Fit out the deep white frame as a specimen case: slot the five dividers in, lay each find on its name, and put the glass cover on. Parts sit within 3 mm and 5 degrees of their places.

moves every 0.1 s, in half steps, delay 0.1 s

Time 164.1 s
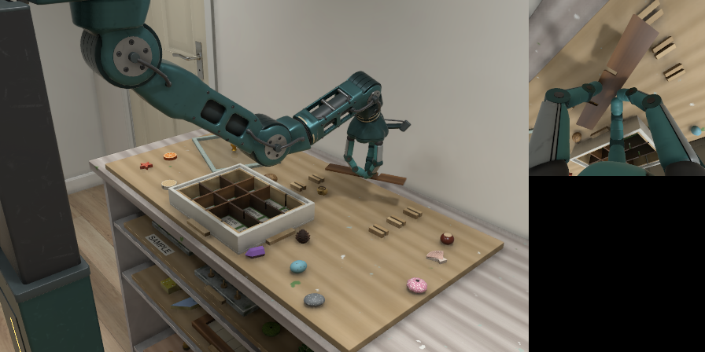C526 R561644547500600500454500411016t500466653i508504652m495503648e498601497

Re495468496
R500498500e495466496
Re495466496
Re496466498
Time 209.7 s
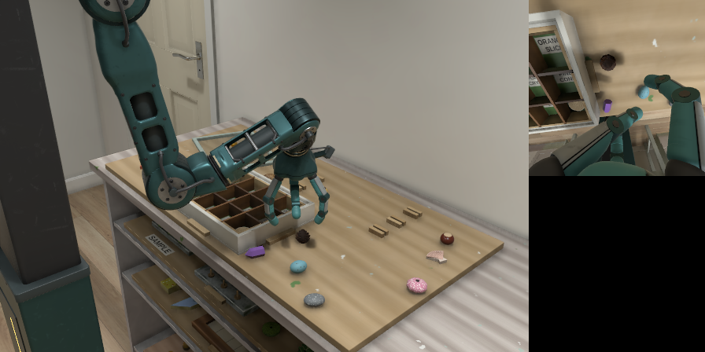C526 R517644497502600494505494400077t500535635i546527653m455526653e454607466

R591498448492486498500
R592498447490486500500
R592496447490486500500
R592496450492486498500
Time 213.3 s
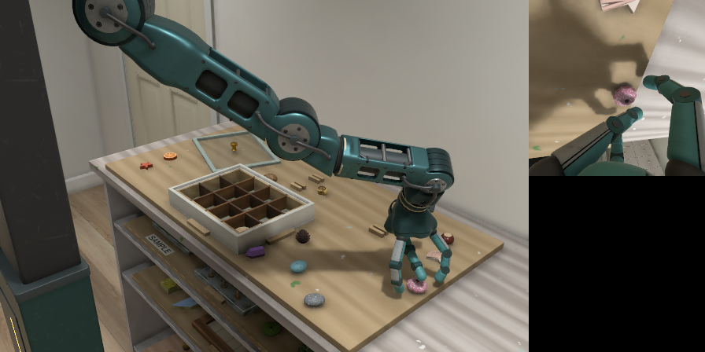C526 R571662465508597479533477408076t500535635i545526653m455526653e510582462

hold
hold
Ri482489508m518489508
Ri470483509m530483509
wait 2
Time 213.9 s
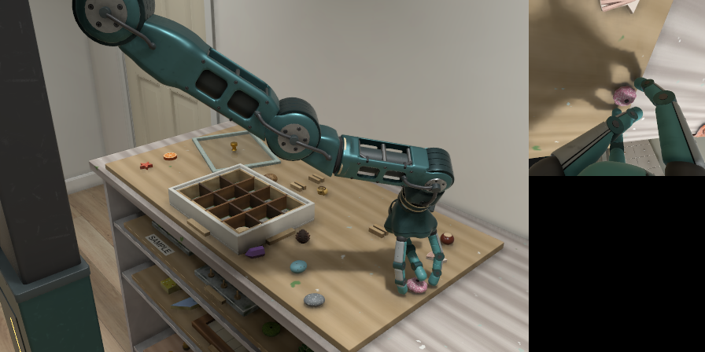C526 R571662465508597479533477408052t500535635i529517662m471517662e510581462

Ri487492498
Ri488493498m512493498
Ri487493497m514492497
Ri487492497m516491496
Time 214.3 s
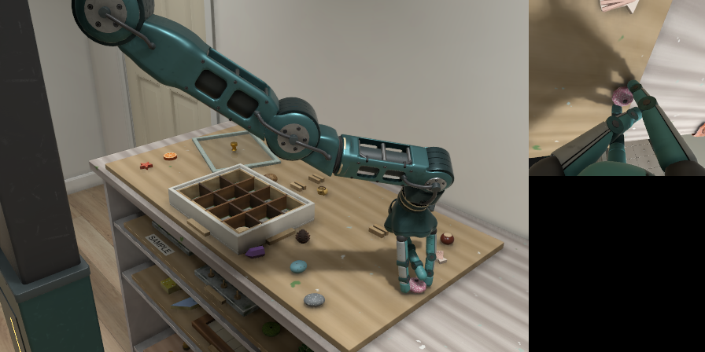C526 R571662465508597479533477409046t500535635i525514664m474515664e510581462

Rm515491496
Rt500499500i492496499m509495498
hold
hold
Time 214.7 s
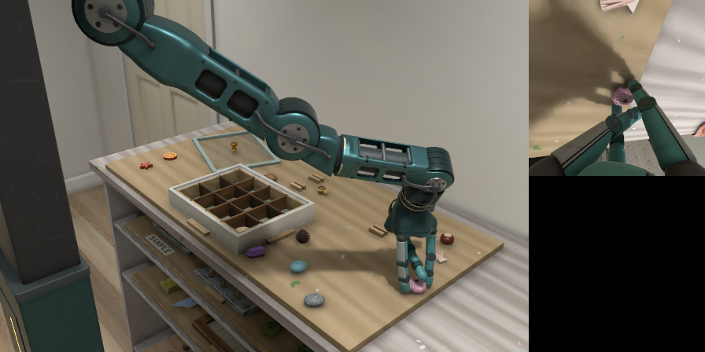C526 R571662465508597479533477409046t500535635i526515664m474515664e510582462

Rm508495499
Rt500499500
Ri495497499m505497499
Rm506497499
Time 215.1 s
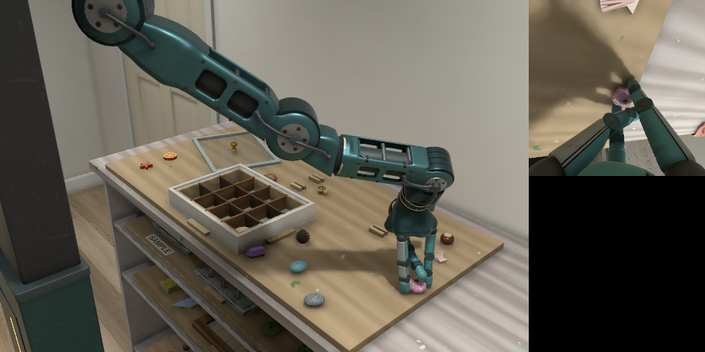C526 R571662465508597479533477409046t500534635i525514664m474515664e510582462

hold
hold
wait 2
R500498500
R500496500
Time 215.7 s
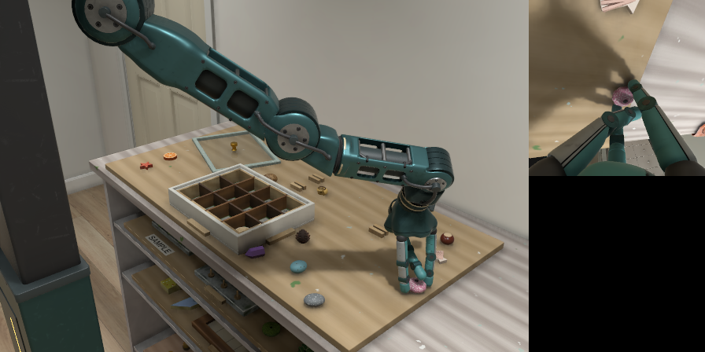C526 R571662465508597479533477409046t500533635i526515664m474515664e510582462

R500492500
R500486500
R500482500
R500484500
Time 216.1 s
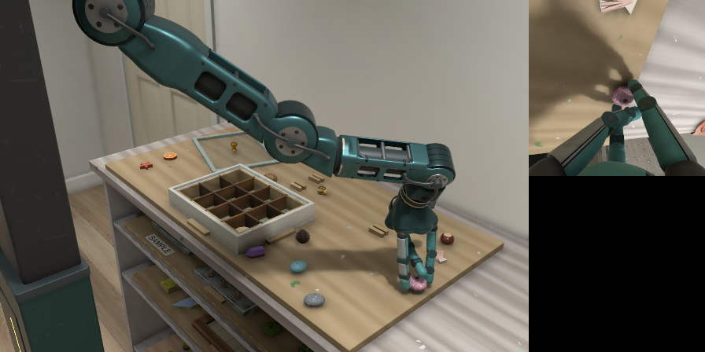C526 R571660465508597479533477408046t500533635i526515664m474515664e509583462

R500486500
R500488500
R500490500
hold
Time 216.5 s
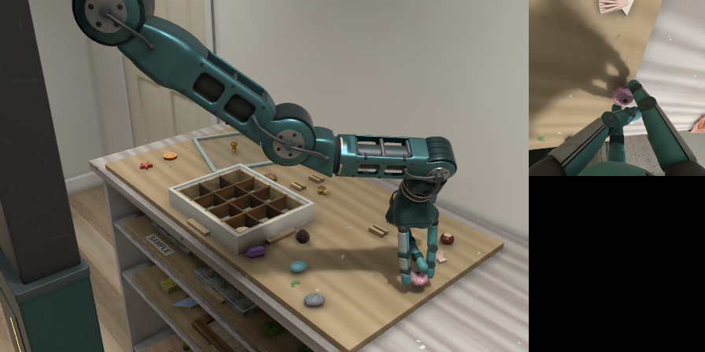C526 R571657465508597479533477408046t500533635i526515664m474515664e508584462

hold
hold
R500496500
R500482500e497484499
R498466501e497468499
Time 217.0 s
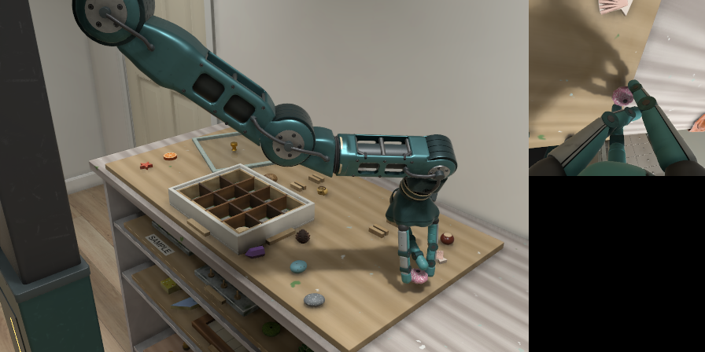C526 R571656465507597479533477408046t500533635i526515664m474515664e508584462

R500454500e497460499
R498452501e497464499
R500456500e497464499
R500464500e500464500
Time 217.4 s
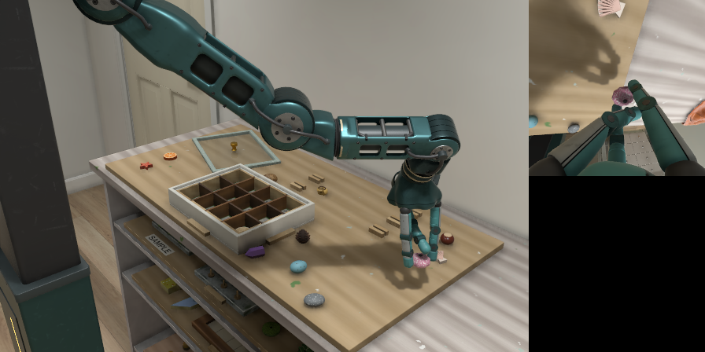C526 R571646465508597479533477408046t500533635i526515664m474515664e508577462

R500474500e500462500
R500488500e502470499
Re500486500
R500500500
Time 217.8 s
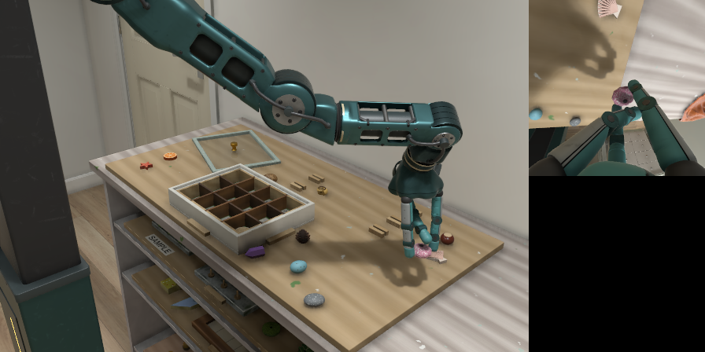C526 R571641465508597479533477408046t500533635i526515664m474515664e508569462

hold
hold
R484500516500496500500
R468500534500492500500
R446500556500486500500
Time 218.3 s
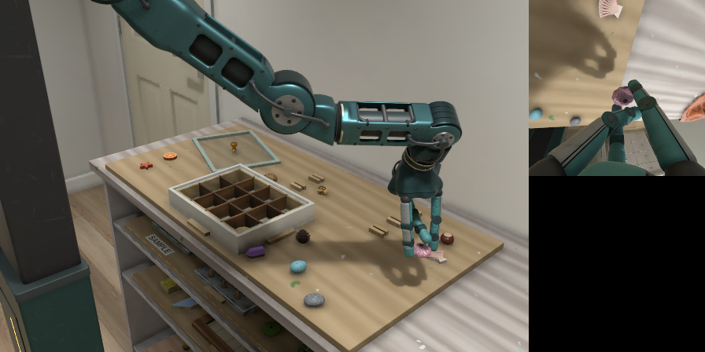C526 R570641466508597479535478409046t500533635i526515664m474515664e506571462

R429500570500482500500
R422502577500482500500
R425502578500482500500
R425502578500482500500
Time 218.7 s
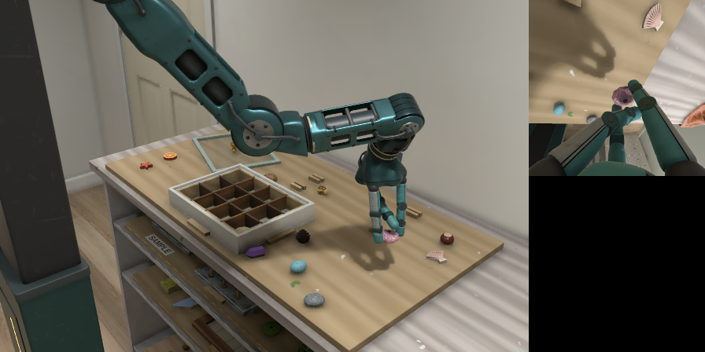C526 R556641481511597480545477414046t500533635i526515664m474515664e493583469

R423504576500482500500
R423504576501482502500
R423502576501480502500
R422502574500480500500
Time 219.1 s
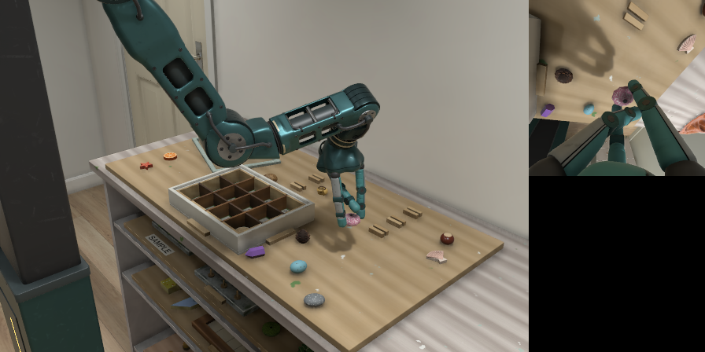C526 R539642498514597482557477421046t500533635i526515664m474515664e479591474

R420502574500480500500
R420502574501478502500
R420502571501478502500
R419504569500478500500
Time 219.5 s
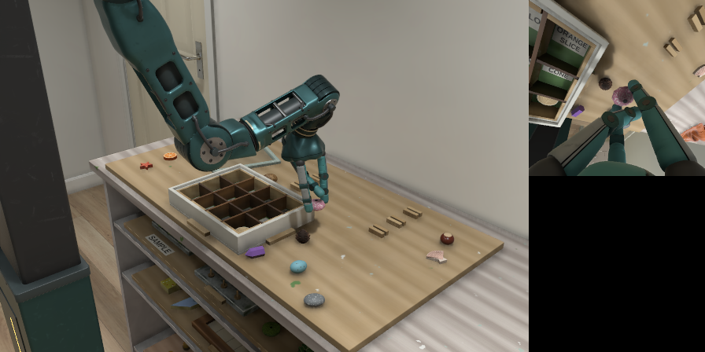C526 R522642514516597484569477431046t500533635i526515664m474515664e469594478

R416504569500476500500
R413502564501474502500
R411502561501474502500
R406504554501474502500
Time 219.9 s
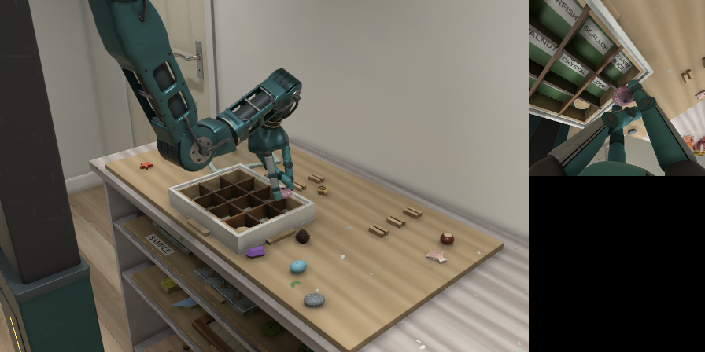C526 R503643529519597487580477445046t500533635i526515664m474515664e461596481

R404504548501474502500
R403502542501474502500
R399502537501474502500
R398502531500474500500
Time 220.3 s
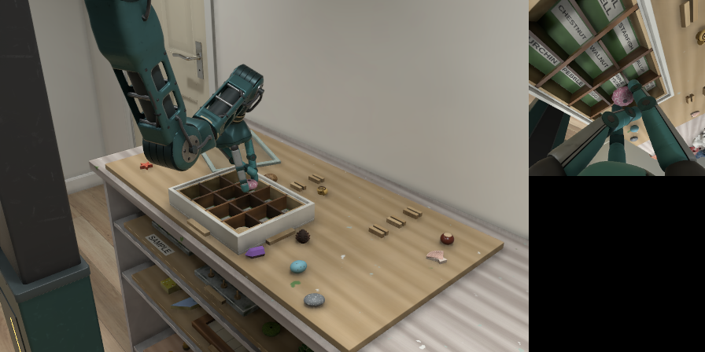C526 R482644541521597491590477462046t500533635i526515664m474515664e454597483

R397502526500474500500
R402504523501474502500
R411504519501478502500
R437502514501484502500
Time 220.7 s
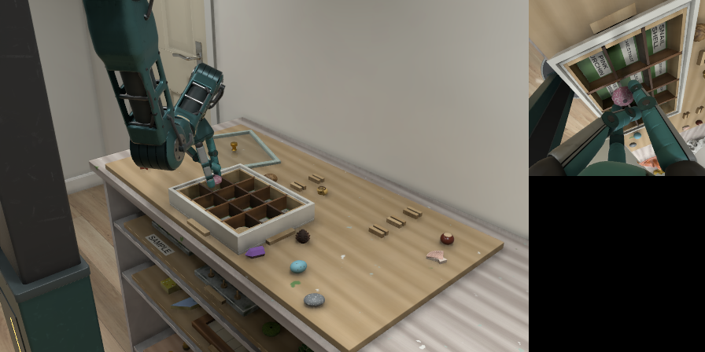C526 R460644547523597496595476481046t500533635i526515664m474515664e447598484

R462500509499490503500
R483500504
hold
hold
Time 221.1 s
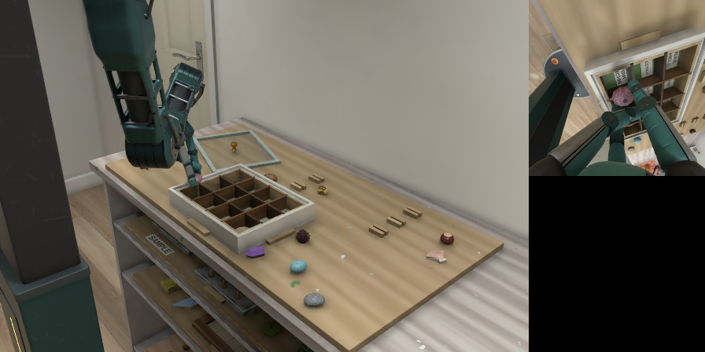C526 R450645549523597497597477489046t500533635i526515664m474515664e445597485

hold
hold
R498512501t500498500
R498528501
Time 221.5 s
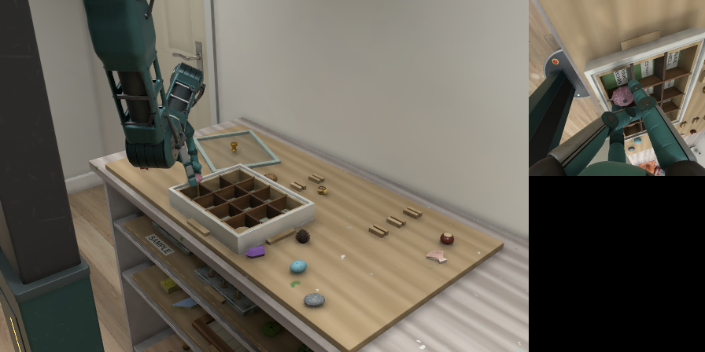C526 R450645549522597497597477489046t500533635i526515664m474515664e445597485

R500546500
R500556500t500498500
R502550499t500498500
R499538498502498499500t500498500
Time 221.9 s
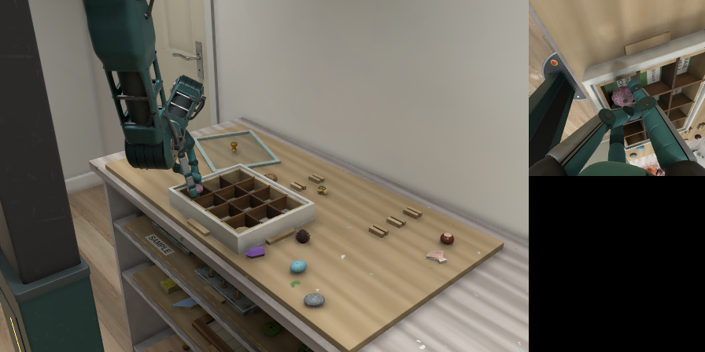C526 R450654549522597497597477489044t500531635i526515664m474515664e445598484

R499524498
R500516500
R500508500
hold
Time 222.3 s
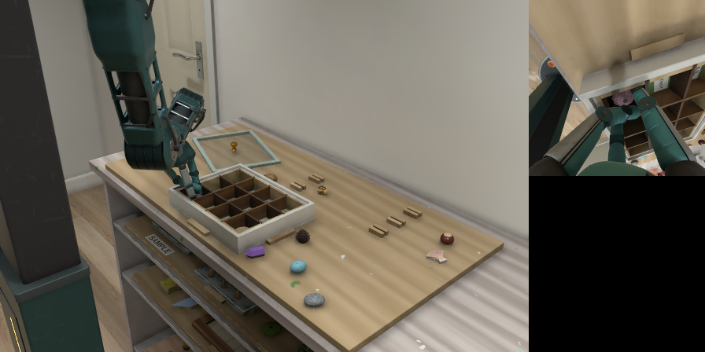C526 R450660549523597498597477490043t500529635i526515664m474515664e444598483

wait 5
R497502502
hold
R496500501t500498500
hold
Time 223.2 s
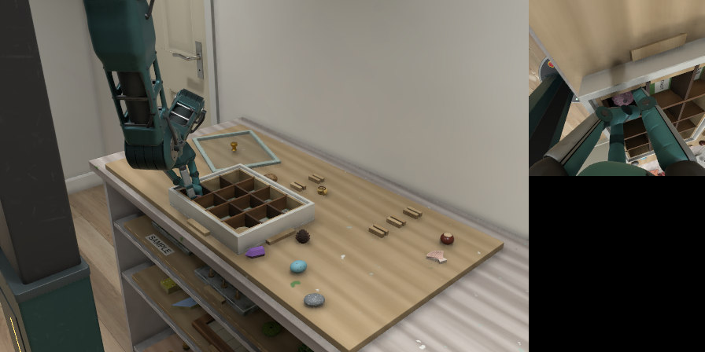C526 R450660549523597498597477489043t500529635i525515664m474515664e444598483

Rt500498500i497498499m505497499
Rt500498500
Rt500498500i506504501m494504500
Rt500498500
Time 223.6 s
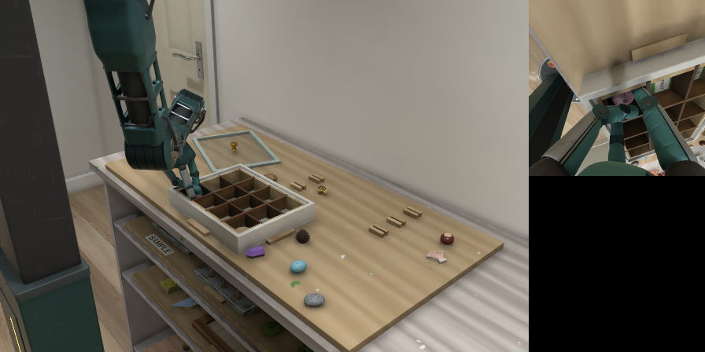C526 R450660549523597498597477489041t500527635i525515663m474515664e444598483

Rt500498500i507504501
Rt500497500i507504500m493504501
hold
Rt500497501m493504500
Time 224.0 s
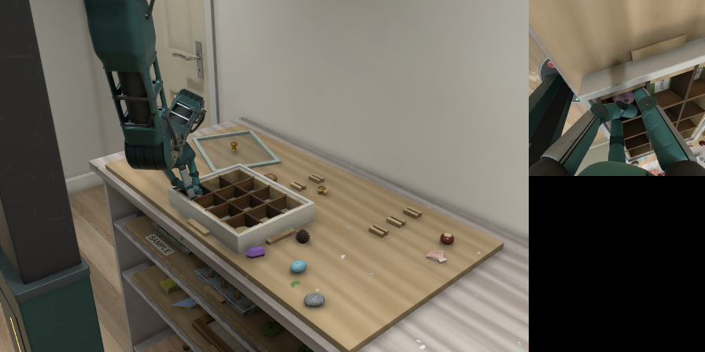C526 R450660549523597498597477490043t500524634i528516664m471516664e444598483

Rt500497502
hold
Rt500499500i507504500m495503500
Rm496502500
Rm497502500
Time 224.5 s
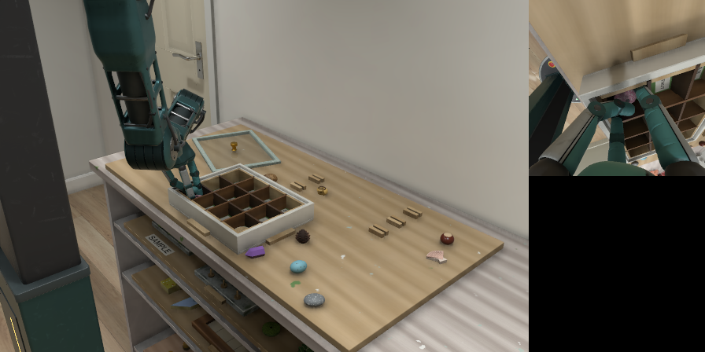C526 R450660549523597498597477490041t500521636i529517664m472516664e444598483

hold
Rt500501498
Rt500502497m497502500
R498500501500502500500t500502497
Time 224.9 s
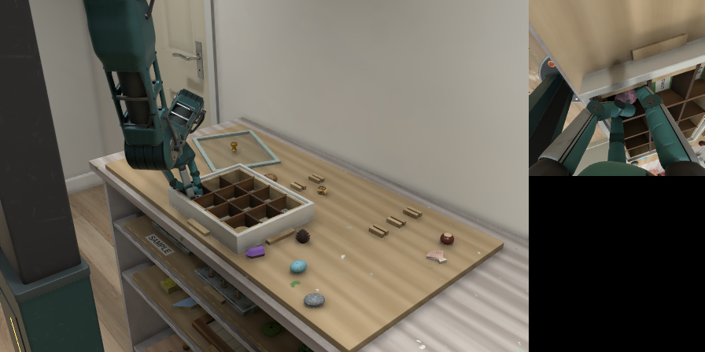C526 R450660549523597498597477490041t500521634i530517664m473516664e444598483

Rt500502496i507504500
Rt500501498i505503500m498501500
R497496502t500499500
R497492502t500499500
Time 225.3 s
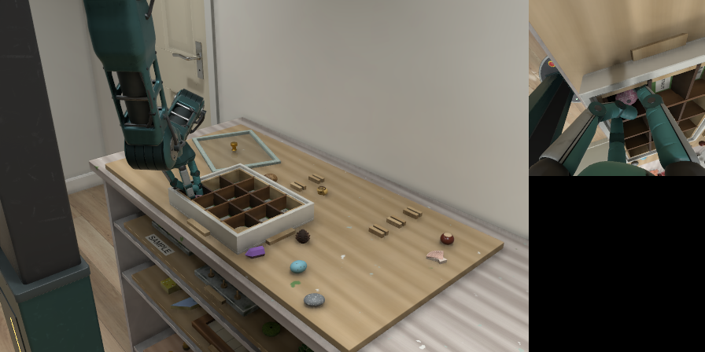C526 R450660549523597498597477490042t500523630i529517663m474515664e444598483

R495486503t500499500m498501500
R497480502i505503500m498501500
R498476501t500500499i505503500
R500474500t500501499i505503500m498501500
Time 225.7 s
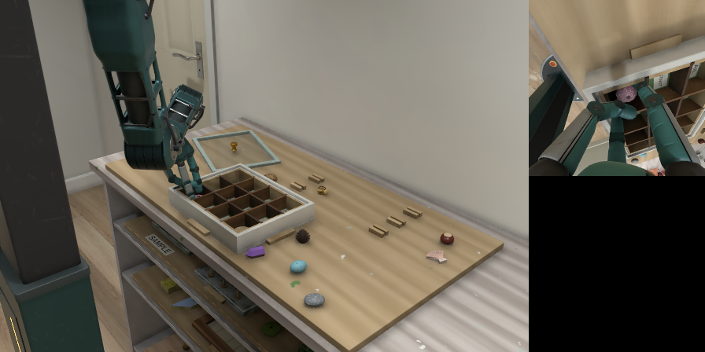C526 R449657549523597498597477489041t500522630i532518663m477513664e444598483

R500472500t500501499i505503500
R501472502t500501498i505503500
R501482502i505503500m497502500
R502494499t500501499i505503500m498501500
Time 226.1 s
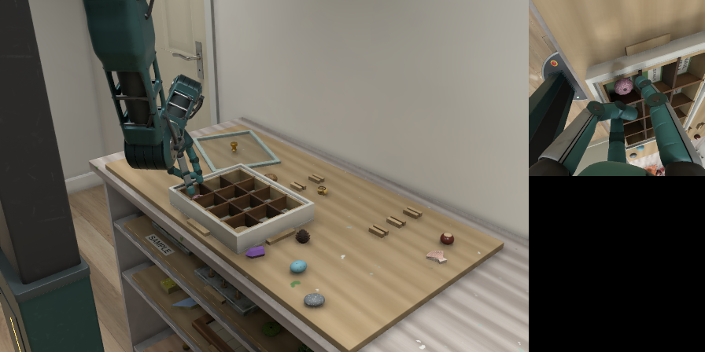C526 R449651550523597498597477489044t500524628i537521663m479512663e444598484

Rt500501498i505503500
Rt500501498i505503500m498501500
R500498500t500504491i512507498m493504501
R500488500t500504490i510506498
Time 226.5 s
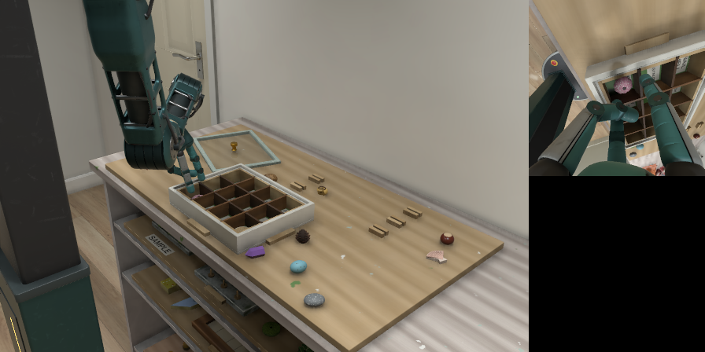C526 R449651549523597498597477489047t500525626i543525663m483510663e444598484

R500476500i509505498
R500472500t500501496i511506497m493504501
R500476500t500500497i512507497m493504501
R500486500t500500497i512507496m493504501
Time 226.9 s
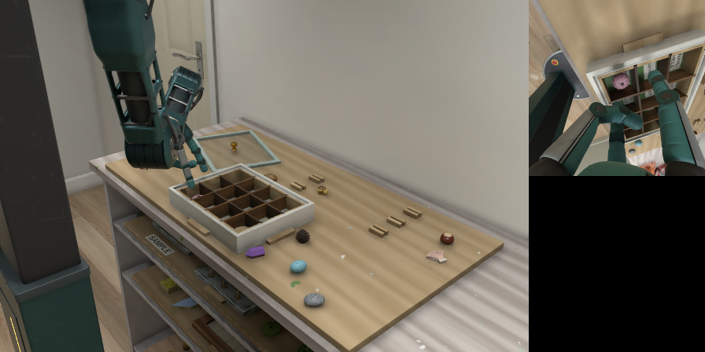C526 R449646549523597498597477489064t500529616i556532661m476514664e444598484

Rt500500497i511506496m493504500
Rt500500496i509505496m493504500
Rt500500496i510506495m493504500
Rt500500496i510506495m492505499
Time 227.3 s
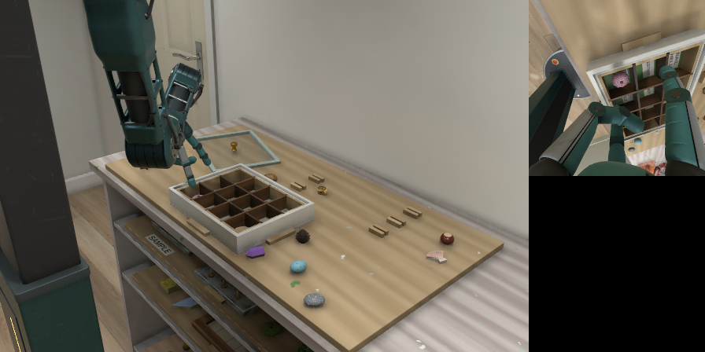C526 R449645549523597498597477489080t500529612i569540656m468518664e444598485

Rt500500495i511506494m491505499
Rt500500495i511506493m490506499
Ri510505494m487508499
Ri498499500m493504498
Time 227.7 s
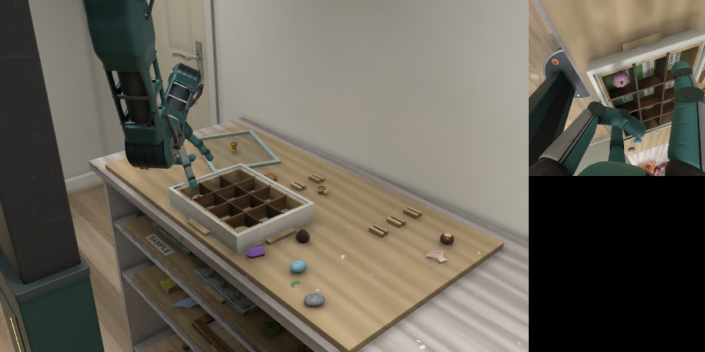C526 R449645549523597498597477489097t500529606i581547649m458524663e444598485

Rt500499497m493504498
Rt500499497i488493506m493504498
Rt500499497i488493505m493504497
Ri489493504m493504497
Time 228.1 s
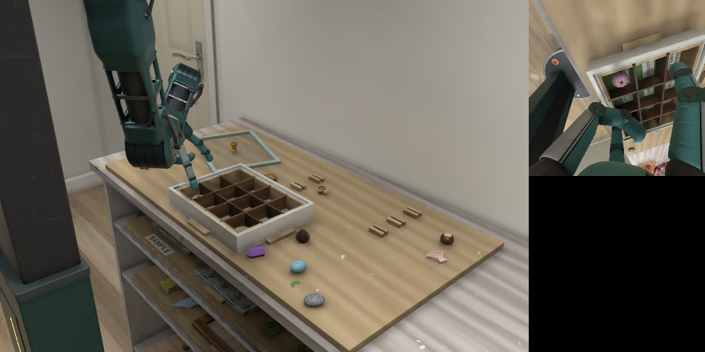C526 R449645549523597498597477489099t500528602i575543652m449529661e444598485

Ri492495502m493504497
Ri493496501m493504497
Ri493496501m495503497
Rt500501501i493496501
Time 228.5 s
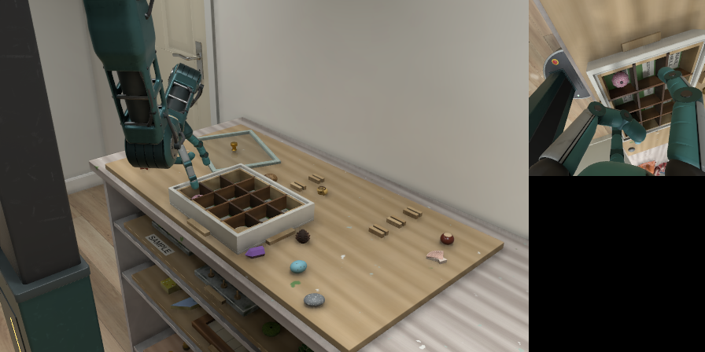C526 R449645549523597498597477489096t500528601i564537655m442534658e444598485

Ri494496500m501500498
Rt500501502i494497500m503498499
Ri495497499m504498499
Rt500500502i495497499m505497499
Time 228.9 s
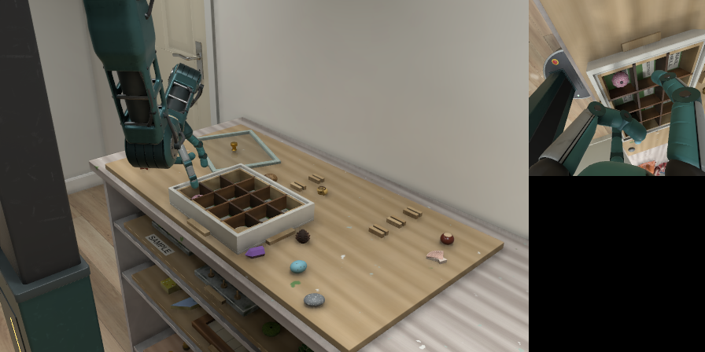C526 R449645549523597498597477489090t500529603i556532655m443533655e444598485

Rt500500501i495497499m505497499
Rt500499498i494497499m506497499 B496500494
Rt500499497i495497499m506497499 B489500483
R499498498i495497498m506497499 B480501470
